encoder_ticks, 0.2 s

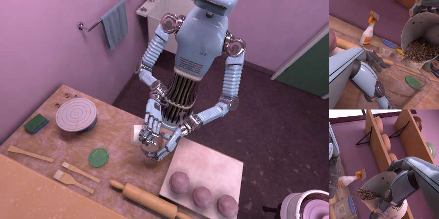R joints 32 21 -27 111 -23 -46 13, 648 -56 213, 75 -30 -58, 65 50 58, 91, tips 17 36 129, 25 144 128, 7 143 128, -11 141 123, -28 142 106. L joints 32 27 -31 91 31 -27 78, 636 -18 91, 8 -90 -43, -100 -8 0, 105, tips 16 -30 127, 24 -152 126, 6 -151 127, -11 -148 122, -28 -148 106. Torso joints 419. Camera 848 42 850, -49 -9 -87, -38 92 12
2407,2289,1741,3308,1788,1526,2199,91,17,36,129,25,144,128,7,143,128,-11,141,123,-28,142,106,2417,2358,1700,3087,2398,1737,2935,105,16,-30,127,24,-152,126,6,-151,127,-11,-148,122,-28,-148,106,419

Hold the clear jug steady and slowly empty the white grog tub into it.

2409,2289,1730,3305,1766,1530,2188,76,17,41,130,25,137,129,6,141,128,-11,140,123,-28,142,106,2417,2358,1700,3087,2399,1738,2935,90,17,-39,128,24,-146,128,6,-147,127,-11,-147,122,-27,-149,106,419
